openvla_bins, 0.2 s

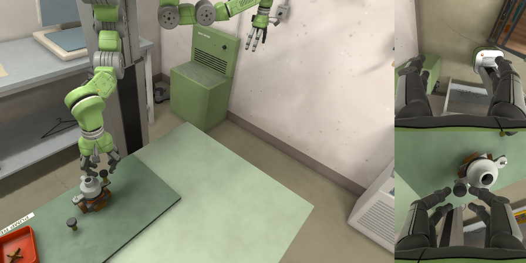R -307 117 781, -8 75 66, -93 17 -31, 32, tips 19 -24 147, 18 24 147, -18 24 146, -18 -24 146. L 308 -461 1267, -8 75 65, -52 53 -67, 126, tips 18 74 147, 18 -74 147, -18 -74 147, -18 74 147. Base. Camera 745, 8 -75 -65

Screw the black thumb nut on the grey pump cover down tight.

128 128 127 128 127 127 63 128 128 128 128 128 128 128 128 128 128 128 128 128 128 128 128 128 128 255 128 128 128 128 128 128 128 128 128 128 128 128 128 128 128
